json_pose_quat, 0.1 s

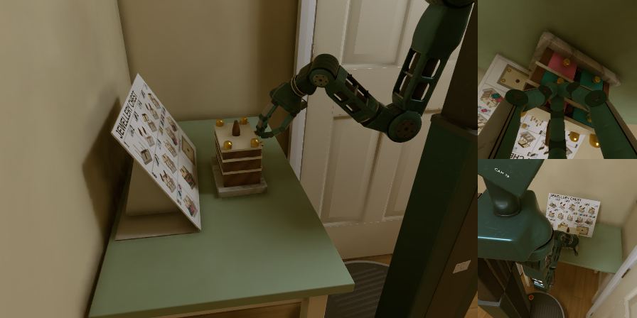R 240 383 918, 8 57 -82, -99 11 -2, 0, tips 0 -8 153, 7 4 153, -7 4 153. Base. Camera -593 710 1331, 83 -25 -49, -30 -95 -1
{"arm": {"position": [0.240, 0.383, 0.918], "rotation": [0.231, -0.636, 0.709, 0.196], "gripper": 0.000, "thumb": [0.000, -0.008, 0.153], "index": [0.007, 0.004, 0.153], "middle": [-0.007, 0.004, 0.153]}, "base": [0.000, 0.000, 0.000]}

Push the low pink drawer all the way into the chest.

{"arm": {"position": [0.238, 0.366, 0.925], "gripper": 0.007, "thumb": [0.000, -0.016, 0.152], "index": [0.013, 0.008, 0.152], "middle": [-0.014, 0.008, 0.152]}}
